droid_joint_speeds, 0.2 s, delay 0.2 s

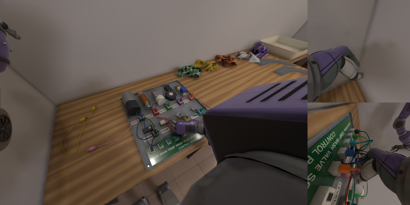R joints -37 42 13 121 112 -24 -140, 293 -265 897, 79 -2 -62, 16 97 16, 2, tips 14 34 124, 16 59 125, 6 44 66, -10 42 59. L joints 86 10 -23 69 -8 -96 95, 701 225 1283, 66 -16 -73, -24 -97 0, 13, tips 15 -27 125, 15 -66 125, 6 -43 74, -10 -40 66. Torso joints 517. Base. Head -28 50. Camera 98 -36 1408, 57 -30 -76, -47 -88 0

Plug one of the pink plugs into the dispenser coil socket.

[0.00, -0.02, -0.07, 0.00, -0.07, 0.15, 0.07, 1.00, 0.005, 0.026, -0.008, 0.007, -0.025, -0.012, 0.000, 0.002, -0.005, 0.000, 0.002, -0.005, 0.00, 0.00, 0.00, -0.01, 0.00, 0.00, 0.00, 0.86, 0.000, 0.000, 0.000, 0.000, 0.000, 0.000, 0.000, 0.000, 0.000, 0.000, 0.000, 0.000, 0.000, 0.000, 0.000, 0.00, 0.00, 0.00]
